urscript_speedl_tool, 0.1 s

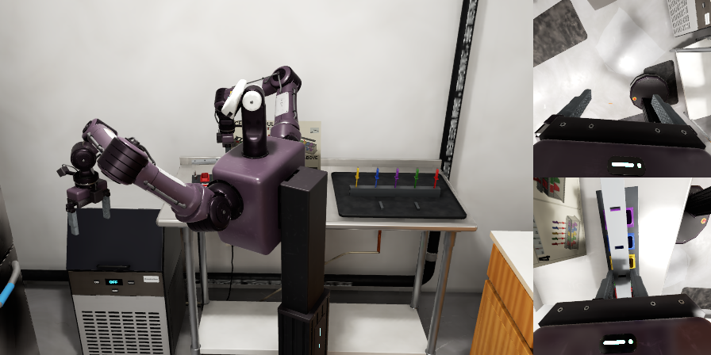R -159 876 2062, 1 100 0, 11 0 -99, 28. L -513 780 1359, -3 100 -3, 51 4 86, 110. Base. Camera 1067, 0 42 91, 100 0 0

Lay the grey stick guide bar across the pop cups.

speedl(in_tool([0.017, 0.010, 0.048, 0.05, -0.08, -0.01]), a=5) # right
rq_move(255) # right
speedl(in_tool([0.001, -0.008, 0.005, 0.03, -0.03, 0.03]), a=5) # left
rq_move(0) # left
set_base([0.000, 0.000, 0.00])
